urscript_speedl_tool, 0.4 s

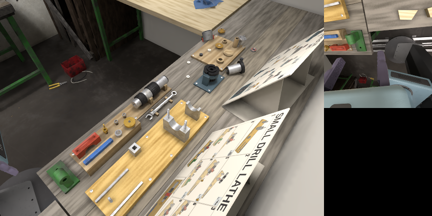R -388 453 114, 26 96 1, -57 16 -81, 72. Base. Camera 636, -2 78 62, 100 2 0

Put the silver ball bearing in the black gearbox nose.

speedl(in_tool([0.000, 0.000, 0.000, 0.00, 0.00, 0.00]), a=5)
rq_move(0)
set_base([0.300, 0.075, -0.188])
